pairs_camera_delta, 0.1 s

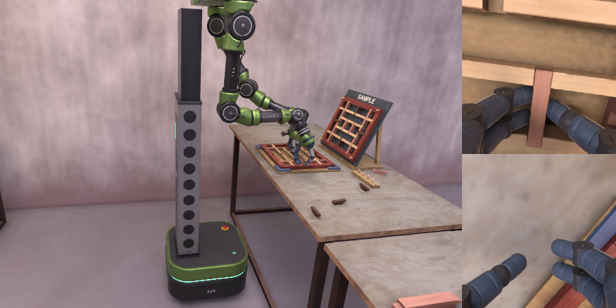R 365 42 1687, -5 94 34, -79 -25 56, 22, tips 0 -20 145, 12 20 147, -12 19 146. L 370 -15 2007, -4 95 30, -25 -30 92, 9, tips 0 13 145, 12 -12 147, -12 -13 146. Base. Camera 677, 5 -94 -34

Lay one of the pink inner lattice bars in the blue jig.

R: position x=+0 y=+0 z=+0 grip=-1 thumb thumb_x=+0 thumb_y=+0 thumb_z=+0 index index_x=+0 index_y=+0 index_z=+0 middle middle_x=+0 middle_y=+0 middle_z=+0 | L: position x=+0 y=+2 z=+1 rotation rx=+0.0 ry=+0.0 rz=+0.0 grip=-9 thumb thumb_x=+0 thumb_y=-10 thumb_z=-4 index index_x=+0 index_y=+10 index_z=-4 middle middle_x=+0 middle_y=+9 middle_z=-4 | base forward=+0 left=+0 turn_left=+0.0
